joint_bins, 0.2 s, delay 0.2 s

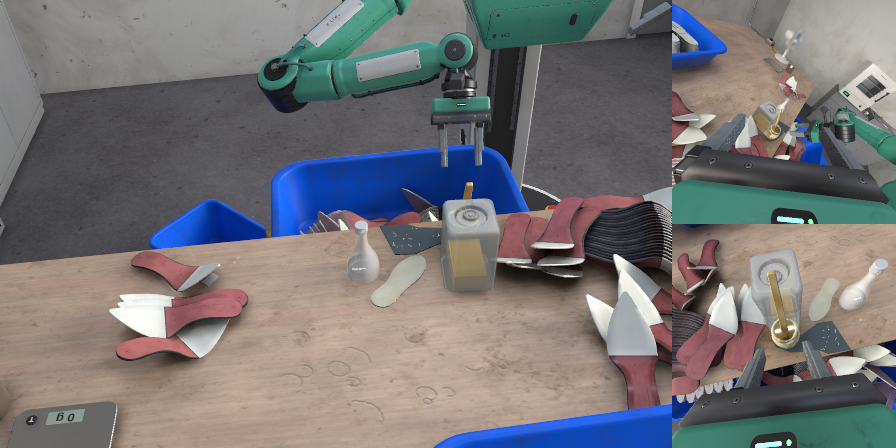R joints 40 57 -54 144 -149 97 -106, 462 -243 162, 60 -6 -80, -8 -100 1, 55. L joints 55 37 -33 118 -88 63 12, 549 55 405, 23 -91 -35, -85 -36 38, 110. Torso joints 604. Camera 1546 -524 967, -76 2 -65, 8 99 -6

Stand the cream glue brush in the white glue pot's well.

done
